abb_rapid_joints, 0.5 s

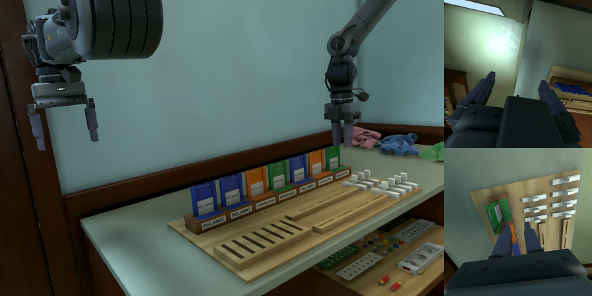R joints 48 61 -95 79 -45 -11 14, 371 -459 136, 0 0 -100, -100 0 0, 28. L joints 16 1 3 83 2 -100 -5, 526 276 259, 0 0 -100, 0 -100 0, 94. Torso joints 691. Base. Camera -225 380 349, 82 -54 -20, -56 -82 -9
T_ROB_R: MoveAbsJ [48.5,61.0,-95.3,78.6,-44.6,-11.0,14.0], vmax, fine, tool0;
T_ROB_R: g_MoveTo 27.7;
T_ROB_L: MoveAbsJ [16.3,1.2,2.7,83.4,2.5,-99.8,-5.4], vmax, fine, tool0;
T_ROB_L: g_MoveTo 94.0;
Set_torso [691.1];
Set_base [0.0,0.0,0.0];

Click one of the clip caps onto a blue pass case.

T_ROB_R: MoveAbsJ [41.5,58.3,-99.6,78.6,-34.2,-14.0,15.2], vmax, fine, tool0;
T_ROB_R: g_MoveTo 28.3;
T_ROB_L: MoveAbsJ [16.4,1.2,2.7,83.3,2.5,-99.7,-5.4], vmax, fine, tool0;
Set_base [0.1,0.1,0.0];
